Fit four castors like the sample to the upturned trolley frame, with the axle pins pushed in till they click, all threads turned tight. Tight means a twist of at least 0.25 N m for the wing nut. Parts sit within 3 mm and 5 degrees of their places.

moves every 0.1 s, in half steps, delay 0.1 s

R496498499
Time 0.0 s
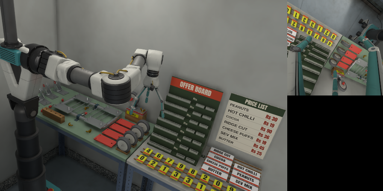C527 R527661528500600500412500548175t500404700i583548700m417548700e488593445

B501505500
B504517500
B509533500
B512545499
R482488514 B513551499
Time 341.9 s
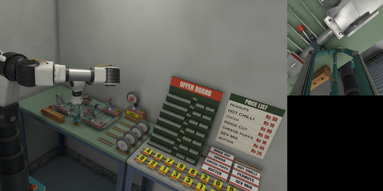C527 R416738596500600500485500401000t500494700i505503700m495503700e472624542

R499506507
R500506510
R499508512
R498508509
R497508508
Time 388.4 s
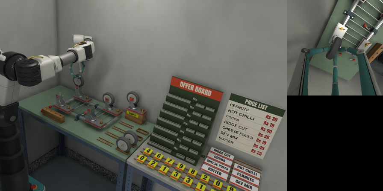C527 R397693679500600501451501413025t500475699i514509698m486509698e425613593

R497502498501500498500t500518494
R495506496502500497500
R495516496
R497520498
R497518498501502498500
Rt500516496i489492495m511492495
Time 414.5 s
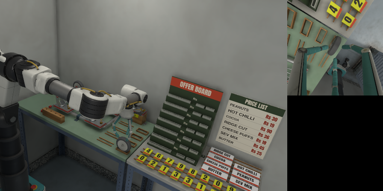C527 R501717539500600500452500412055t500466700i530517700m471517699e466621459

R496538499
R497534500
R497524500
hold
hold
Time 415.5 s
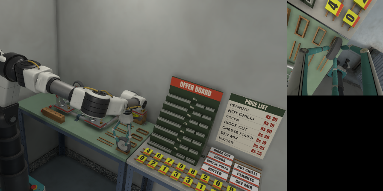C527 R501725539500600500452500412042t500473700i524514700m476514699e467621461

Rt500501500i495497500m504498500
Rt500503499i499498499m501499500
Rt500509497i493494497m506495498
Rt500514496i487490495m513491495
Rt500517495i484488494m516488494
Rt500517495i488488495m512489495
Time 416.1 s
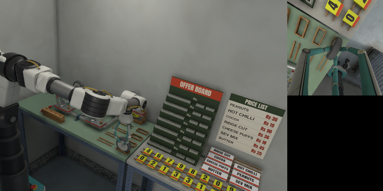C527 R501725539500600500452500412028t500477700i515512699m484512699e467621461

Rt500516495i493488496m506489496
Rm504489497
Ri495487496m504488497
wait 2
R497464500i496487497m503488497
R497428500
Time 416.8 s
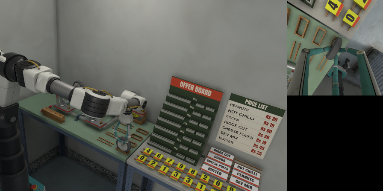C527 R501725539500600500452500412024t500476699i511510698m488510698e467621461

R497382500i497487497m502488497
R490356503
R462366523t500518495i498487498m502488498
R428394550
R394434577
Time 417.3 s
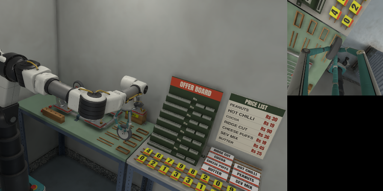C527 R498702541500600501452501412024t500476700i512509698m487509698e465620457

R377460592
R367476599
R364480599e537484582
R363482598
R364480600
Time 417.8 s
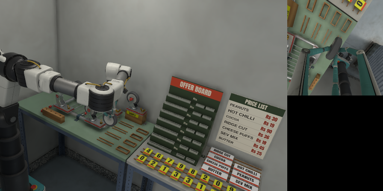C527 R472694560501600500452500412024t500476700i512509698m487509698e471618470

R364482600503502500500
R364482600
R363482598
R363480598
R363480598
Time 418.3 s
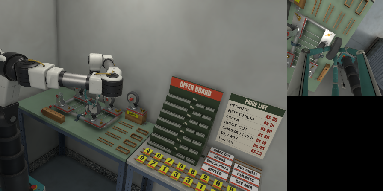C527 R444691582501600501452501413024t500476700i512509698m487509698e478615497

R364480600
R364482600
R364480600
R364480600
R364480597503500500500
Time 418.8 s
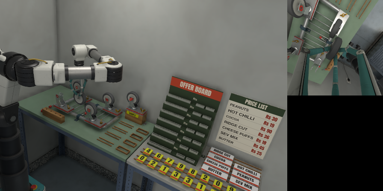C527 R416688604501600501452501413024t500476700i512509698m487509698e475614534

R364482597e419408640
R363482598e407404633
R367478599
R368484595
R388498582
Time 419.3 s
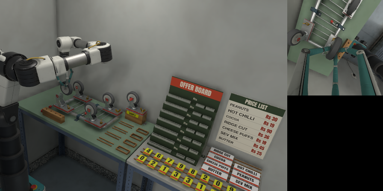C527 R387684625501600501452501412024t500476700i512509698m487509698e457601566

R412518564
R447540535
R476552514
R495542504
hold
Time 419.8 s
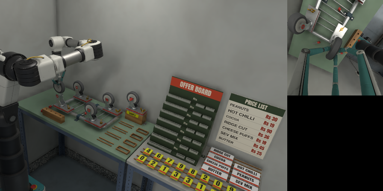C527 R373691635501600501452502413024t500476700i512509698m487509698e442604581

hold
R497498498
hold
Rt500519494i499487497m501488498
hold
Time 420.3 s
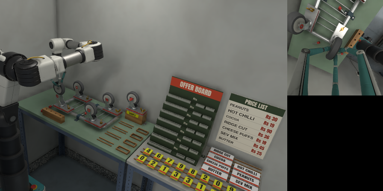C527 R373693635501600502452502413024t500476700i512509698m487509698e442606581

hold
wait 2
R497502498
R495508496
R496518495
R497522498
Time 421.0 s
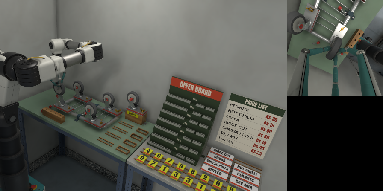C527 R373694635501600502452502413024t500476699i512509698m487509698e442606581

R497518498
hold
hold
hold
R497500500
R497506500
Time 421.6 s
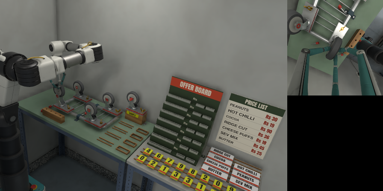C527 R373697635501600502452502413024t500476699i512509698m487509698e442608582

R497514500
R498522499
R498526499
R498526499
R496516499
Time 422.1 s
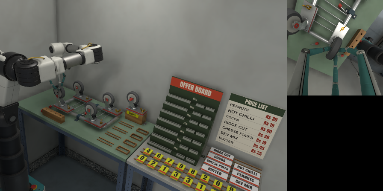C527 R373701635501600502452502412024t500476699i512509698m487509698e442610582

R496508499
hold
hold
hold
R498504499
R498512499
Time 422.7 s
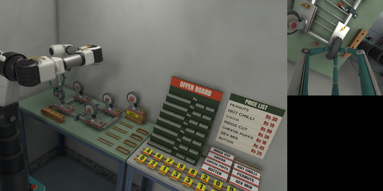C527 R373703635501600502452502413024t500476699i512509698m487509698e442612582

R498520499
R497520500
R496512499
hold
hold
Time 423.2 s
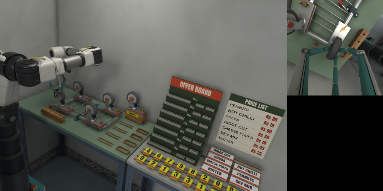C527 R373707635501600502452502412024t500476699i512509698m487509698e442614583

R497498498
hold
hold
hold
hold
